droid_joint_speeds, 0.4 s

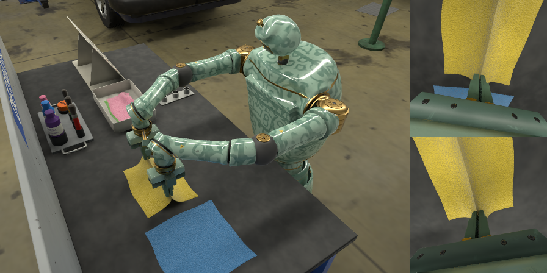R joints 106 7 -88 47 125 -111 -13, 669 -85 54, 1 1 -100, 100 -1 1, 3. L joints 108 10 -93 48 129 -110 -18, 672 117 52, -1 0 -100, -100 3 1, 3. Torso joints 192. Base. Camera 912 769 885, -38 -66 -65, -87 50 0

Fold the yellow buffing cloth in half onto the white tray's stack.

[0.21, 0.02, 0.06, 0.04, 0.18, -0.24, 0.15, 0.95, 0.21, 0.00, 0.06, 0.01, 0.16, -0.23, 0.14, 0.95, 0.000, 0.000, 0.000, 0.000]
